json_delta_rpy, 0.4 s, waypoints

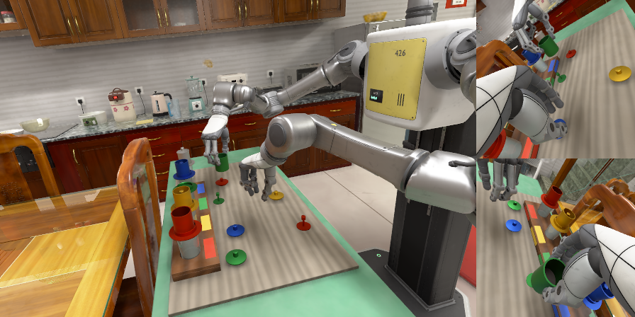R 662 -122 165, -2 0 -100, 68 74 -1, 42, tips 14 21 134, 26 79 136, 7 78 135, -11 47 60. L 590 106 133, 6 -8 -100, -48 87 -9, 25, tips 15 -30 134, 26 -71 135, 7 -71 135, -11 -43 71. Base. Camera 732 712 485, -15 -92 -37, -97 20 -11

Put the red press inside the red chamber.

{"right": {"position": {"x": 93.9, "y": 40.0, "z": 7.1}, "rotation": {"roll": 0.1, "pitch": -0.9, "yaw": -14.5}, "grip": 0.26, "thumb": {"thumb_x": -1.0, "thumb_y": 11.9, "thumb_z": -2.0}, "index": {"index_x": -0.6, "index_y": -5.2, "index_z": -0.6}, "middle": {"middle_x": -0.1, "middle_y": -5.4, "middle_z": -1.3}, "ring": {"ring_x": 0.0, "ring_y": -0.5, "ring_z": -0.1}}, "left": {"position": {"x": -82.4, "y": 21.9, "z": -34.7}, "rotation": {"roll": 0.0, "pitch": 0.5, "yaw": -13.6}, "thumb": {"thumb_x": 0.1, "thumb_y": 0.2, "thumb_z": 0.0}, "index": {"index_x": -0.1, "index_y": 0.3, "index_z": 0.0}, "middle": {"middle_x": 0.0, "middle_y": -0.4, "middle_z": 0.0}, "ring": {"ring_x": -0.1, "ring_y": 0.3, "ring_z": 0.6}}, "base": {"forward": 0.0, "left": -0.1, "turn_left": 0.0}}
